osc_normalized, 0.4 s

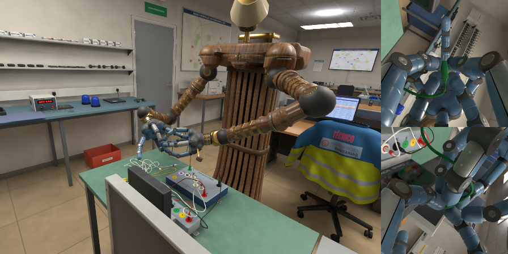R 670 -18 274, 24 89 -39, 40 28 88, 4, tips 0 -10 162, 129 0 171, 0 13 163, -115 0 177. L 646 -14 285, 73 -67 -16, 68 68 27, 30, tips 0 25 179, 25 0 179, 0 -25 179, -25 0 179. Base. Camera 1219 665 661, -70 -65 -30, -69 72 5

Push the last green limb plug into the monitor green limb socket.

[0.001, -0.006, 0.004, 0.000, 0.000, 0.000, 1.00, 0.000, 0.000, 0.000, 0.000, 0.000, 0.000, 0.000, 0.000, 0.000, 0.000, 0.000, 0.000, 0.012, -0.001, -0.003, 0.000, 0.000, 0.000, 0.77, 0.000, -0.005, 0.001, -0.044, 0.000, 0.002, 0.000, 0.038, 0.002, 0.037, 0.000, 0.002, 0.000, 0.000, 0.000]
